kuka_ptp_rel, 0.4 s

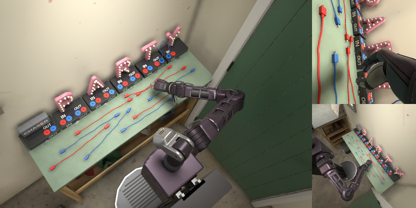R joints 11 80 -40 118 26 -27 15, 451 -313 940, 40 -26 -88, 73 67 14, 21, tips 12 23 104, 20 56 105, 5 57 105, -8 34 55, -18 33 50. Torso joints 744. Base. Camera -16 257 2285, 26 -34 -90, -62 -78 11

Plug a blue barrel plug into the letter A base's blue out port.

PTP_REL {A1 4.07, A2 -1.94, A3 -0.61, A4 -1.92, A5 13.58, A6 -5.62, A7 2.37}
GRIP(21.3)
